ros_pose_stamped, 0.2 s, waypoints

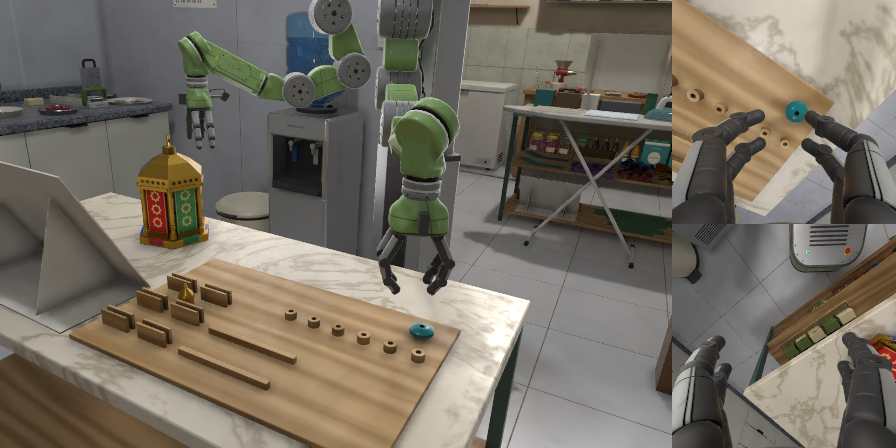R 451 -283 1000, 0 0 -100, 0 100 0, 126, tips 18 -74 147, 18 74 147, -18 74 147, -18 -74 147. L 282 609 928, 1 1 -100, -92 38 -1, 44, tips 19 30 147, 18 -30 147, -18 -30 146, -18 30 146. Base. Camera 729 1246 1315, -40 -84 -35, -91 42 3
right_pose: {position: {x: 0.4510, y: -0.2834, z: 1.0001}, orientation: {x: 0.000, y: -1.000, z: 0.000, w: 0.001}}
right_gripper: {position: 0.1261}
right_thumb: {thumb_x: 0.0184, thumb_y: -0.0738, thumb_z: 0.1467}
right_index: {index_x: 0.0184, index_y: 0.0737, index_z: 0.1467}
right_middle: {middle_x: -0.0184, middle_y: 0.0737, middle_z: 0.1467}
right_ring: {ring_x: -0.0184, ring_y: -0.0737, ring_z: 0.1467}
left_pose: {position: {x: 0.2817, y: 0.6090, z: 0.9276}, orientation: {x: -0.555, y: 0.832, z: 0.000, w: 0.007}}
left_gripper: {position: 0.0436}
left_thumb: {thumb_x: 0.0187, thumb_y: 0.0301, thumb_z: 0.1468}
left_index: {index_x: 0.0184, index_y: -0.0295, index_z: 0.1468}
left_middle: {middle_x: -0.0184, middle_y: -0.0296, middle_z: 0.1464}
left_ring: {ring_x: -0.0184, ring_y: 0.0296, ring_z: 0.1465}
base: {forward: 0.0000, left: 0.0000, turn_left: 0.000}

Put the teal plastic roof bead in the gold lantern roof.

right_pose: {position: {x: 0.4512, y: -0.2834, z: 1.0003}, orientation: {x: 0.000, y: -1.000, z: 0.000, w: 0.001}}
right_index: {index_x: 0.0184, index_y: 0.0736, index_z: 0.1467}
left_pose: {position: {x: 0.2632, y: 0.6239, z: 0.8976}, orientation: {x: -0.551, y: 0.835, z: -0.001, w: 0.003}}
left_gripper: {position: 0.0438}
left_thumb: {thumb_x: 0.0190, thumb_y: 0.0303, thumb_z: 0.1468}
left_index: {index_x: 0.0184, index_y: -0.0297, index_z: 0.1468}
left_middle: {middle_x: -0.0184, middle_y: -0.0291, middle_z: 0.1469}
left_ring: {ring_x: -0.0184, ring_y: 0.0291, ring_z: 0.1469}
